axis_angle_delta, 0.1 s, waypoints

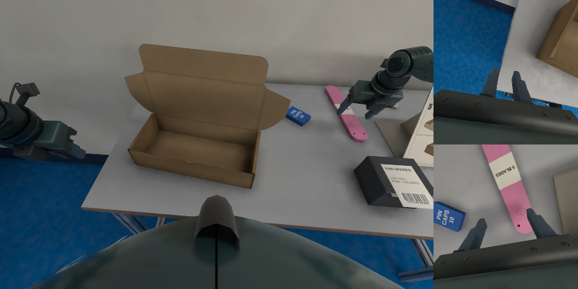R 598 -449 74, 27 -4 -96, -20 -98 -2, 78. L 394 344 126, 30 -2 -95, -4 -100 1, 26. Base. Head 0 50. Camera 106 0 500, 64 0 -77, 0 -100 0

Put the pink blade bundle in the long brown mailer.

right position: 0.0 0.0 0.0
left position: 0.0 0.0 0.0; rotation: 0.38 0.92 0.08 0.1
base: 0.0 -1.6 1.1
head: -0.1 -0.2
